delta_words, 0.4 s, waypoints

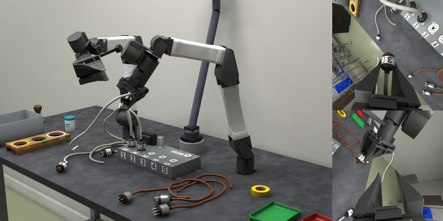R -221 331 1790, 32 30 -90, -17 -91 -37, 39. L -145 427 1743, -55 83 7, 78 55 -29, 31. Camera 692, 0 25 97, 100 2 0

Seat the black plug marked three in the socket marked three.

R left 29 up 4 away 14 tipaway 3 cw 6 tipright 2 L right 41 down 39 away 6 tipnear 28 cw 8 tipright 12 close 10
